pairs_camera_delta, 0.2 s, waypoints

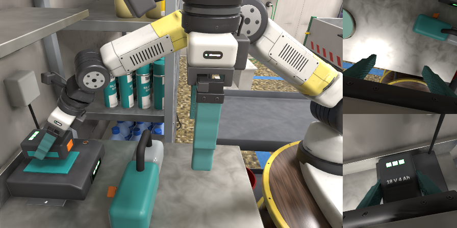R -331 81 663, -59 69 43, 4 -51 86, 72. L 40 26 353, -2 86 50, 5 -50 86, 110. Camera 537, 2 -86 -50

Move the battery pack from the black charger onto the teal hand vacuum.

R: position x=+20 y=-8 z=-24 rotation rx=+0.1 ry=-4.7 rz=-2.8 grip=-10 | L: position x=-1 y=+1 z=+0
